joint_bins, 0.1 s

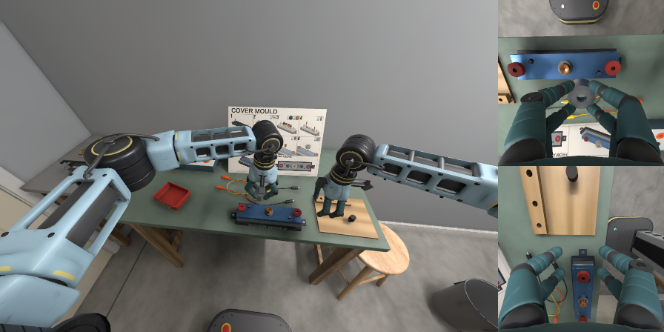R joints 96 53 -103 110 -89 81 56, 451 -205 122, 0 1 -100, -100 0 0, 50, tips 18 -34 131, 19 33 131, -19 33 131, -19 -33 131. L joints 88 14 -91 84 -92 88 158, 476 0 132, 0 1 -100, 4 100 1, 17, tips 19 17 130, 19 -16 130, -19 -15 129, -19 16 129. Torso joints 687. Base. Camera 135 7 590, 71 7 -70, 10 -100 0

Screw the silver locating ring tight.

127 136 128 124 127 128 115 115 128 128 128 128 128 128 128 128 128 128 128 128 125 125 126 128 125 125 131 4 128 128 128 128 128 128 128 128 128 128 128 128 128 128 128 128
